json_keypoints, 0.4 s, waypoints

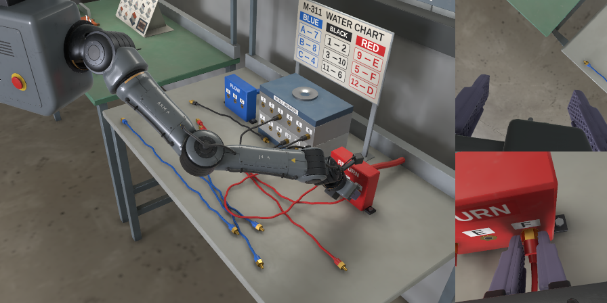R 321 -852 852, 60 -34 -72, -50 -87 0, 18. L 535 396 1315, 0 0 -100, 0 -100 0, 94. Base. Camera -764 -975 1771, 72 36 -59, 44 -90 -1
{"right": {"points": [249.2, -810.7, 938.5, 330.9, -835.2, 852.0, 312.0, -868.2, 851.8]}, "left": {"points": [534.8, 395.9, 1435.1, 534.8, 338.8, 1315.1, 534.8, 452.8, 1315.1]}, "base": [0.0, 0.0, 0.000]}

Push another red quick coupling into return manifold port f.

{"right": {"points": [248.3, -809.7, 938.1, 333.4, -826.9, 851.2, 307.1, -873.0, 850.7]}, "left": {"points": [534.6, 396.2, 1435.1, 534.6, 339.1, 1315.1, 534.6, 453.1, 1315.1]}, "base": [-0.1, 0.0, 0.000]}
